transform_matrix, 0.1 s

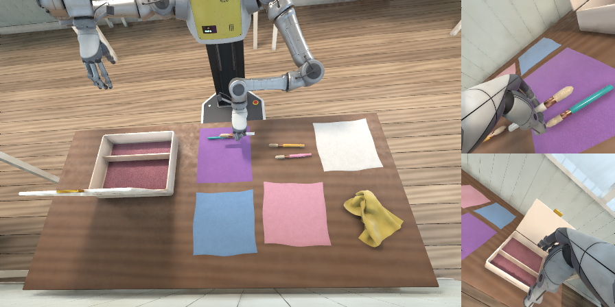R 497 -383 415, 0 0 -100, 100 0 0, 104, tips 9 -10 133, 25 112 135, 7 113 135, -11 113 131. L 578 63 50, 0 0 -100, -100 -2 0, 3, tips 17 -37 122, 19 -65 124, 7 -48 70, -11 -45 62. Base. Camera 1143 103 999, -44 -7 -89, 1 100 -9
right matrix: 0.001 1.000 -0.002 0.497 1.000 -0.001 0.000 -0.383 0.000 -0.002 -1.000 0.415; gripper: 0.104; thumb: 0.009 -0.010 0.133; index: 0.025 0.112 0.135; middle: 0.007 0.113 0.135; ring: -0.011 0.113 0.131
left matrix: 0.015 -1.000 -0.003 0.578 -1.000 -0.015 0.000 0.063 0.000 0.003 -1.000 0.050; gripper: 0.003; thumb: 0.017 -0.037 0.122; index: 0.019 -0.065 0.124; middle: 0.007 -0.048 0.070; ring: -0.011 -0.045 0.062
base: 0.000 0.000 0.000

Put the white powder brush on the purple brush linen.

right matrix: 0.000 1.000 -0.001 0.497 1.000 0.000 0.001 -0.383 0.001 -0.001 -1.000 0.415
left matrix: 0.012 -1.000 0.001 0.579 -1.000 -0.012 0.000 0.029 0.000 -0.001 -1.000 0.049; gripper: 0.000; thumb: 0.016 -0.041 0.121; index: 0.019 -0.061 0.122
